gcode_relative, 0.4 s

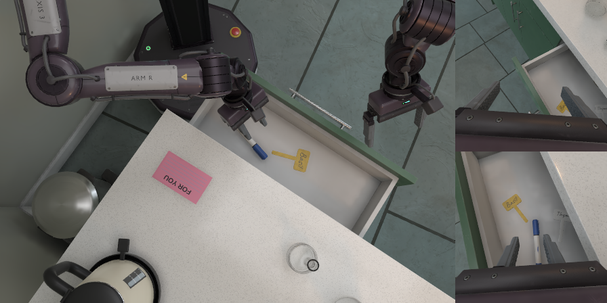R 461 116 895, 44 26 -86, 50 -86 -1, 42. L 551 401 1026, 56 10 -82, 18 -98 0, 110. Camera 651 7 1913, -14 3 -99, 19 98 0

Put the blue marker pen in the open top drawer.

T1 G91 G1 X-18.8 Y-6.7 Z91.0 A0.0 B-0.1 C2.0 S82.4
